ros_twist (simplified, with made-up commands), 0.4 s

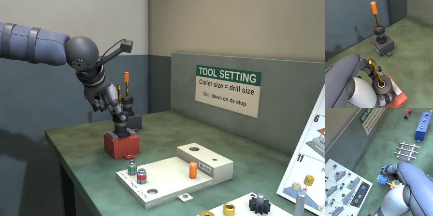R 468 -227 1220, 65 38 -66, 19 -92 -35, 96, tips 15 -12 123, 21 106 124, 4 106 125, -13 107 122, -28 104 102. L 484 527 968, 38 -12 -92, -28 -96 1, 33, tips 21 -21 124, 24 -70 125, 6 -69 124, -10 -40 59, -21 -40 54. Camera 172 -139 1169, 55 80 -24, 82 -57 1

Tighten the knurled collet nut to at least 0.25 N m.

right_twist: {linear: {x: -0.001, y: -0.002, z: 0.000}, angular: {x: 0.00, y: 0.00, z: 0.00}}
right_gripper: {position: 0.096}
right_thumb: {thumb_x: 0.000, thumb_y: 0.000, thumb_z: 0.000}
right_index: {index_x: 0.000, index_y: 0.000, index_z: 0.000}
right_middle: {middle_x: 0.000, middle_y: 0.000, middle_z: 0.000}
right_ring: {ring_x: 0.000, ring_y: 0.000, ring_z: 0.000}
right_little: {little_x: 0.000, little_y: 0.000, little_z: 0.000}
left_twist: {linear: {x: 0.003, y: 0.001, z: 0.000}, angular: {x: 0.00, y: -0.02, z: -0.17}}
left_gripper: {position: 0.017}
left_thumb: {thumb_x: -0.007, thumb_y: -0.003, thumb_z: -0.002}
left_index: {index_x: 0.000, index_y: 0.000, index_z: 0.000}
left_middle: {middle_x: -0.002, middle_y: -0.004, middle_z: 0.001}
left_ring: {ring_x: 0.000, ring_y: -0.001, ring_z: -0.002}
left_little: {little_x: -0.001, little_y: -0.002, little_z: -0.006}
